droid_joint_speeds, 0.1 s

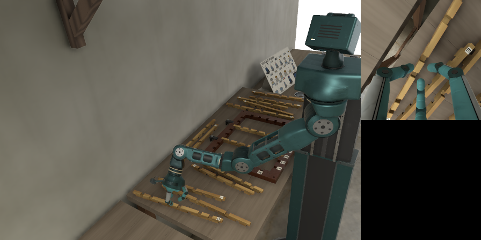R joints 71 45 56 38 -85 100, 328 -522 55, 2 -14 -99, -99 -14 0, 35, tips 0 -26 152, 22 13 152, -22 13 152. Torso joints 693. Base. Camera 1028 170 1072, -65 -55 -52, -58 81 -12

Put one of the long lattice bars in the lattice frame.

[0.03, -0.02, -0.22, 0.02, 0.17, -0.17, 0.76, 0.000, 0.000, 0.000, 0.000, 0.000, 0.000, 0.000, 0.000, 0.000, 0.000, 0.000, 0.000, 0.00]
